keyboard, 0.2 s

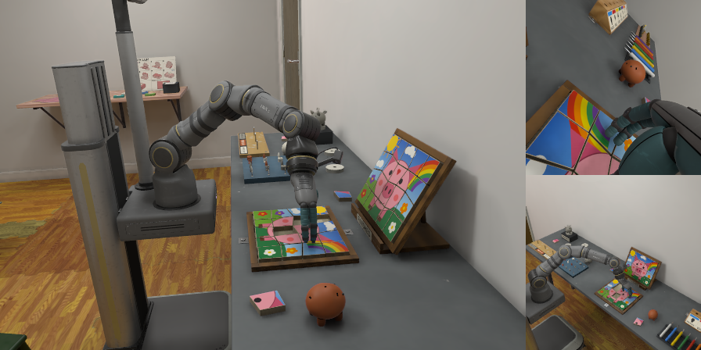R 76 383 736, 2 100 0, -12 0 -99, 49, tips 13 8 105, 20 69 106, 5 70 105. Base. Camera 420, -2 33 94, 100 5 0

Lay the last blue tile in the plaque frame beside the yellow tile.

> d6 r20 w14 z10 index 0 1 0
